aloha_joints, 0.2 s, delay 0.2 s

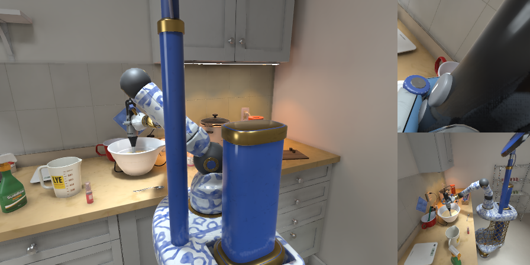R joints -68 42 -71 124 -31 -68 143, 629 211 265, 82 55 -14, 56 -83 0, 4, tips 0 -3 142, 12 12 142, -6 7 137. Torso joints 581. Base. Camera -542 294 497, 89 -38 -25, -39 -92 -1
[-1.185, 0.725, -1.237, 2.163, -0.549, -1.179, 2.499, 0.03, 0.000, -0.003, 0.142, 0.012, 0.012, 0.142, -0.006, 0.007, 0.137, 0.581, 0.000, 0.000, 0.000]

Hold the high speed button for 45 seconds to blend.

[-1.209, 0.702, -1.252, 2.187, -0.565, -1.168, 2.493, 0.00, 0.000, 0.009, 0.136, 0.008, 0.004, 0.139, 0.002, -0.003, 0.130, 0.581, 0.000, 0.000, 0.000]
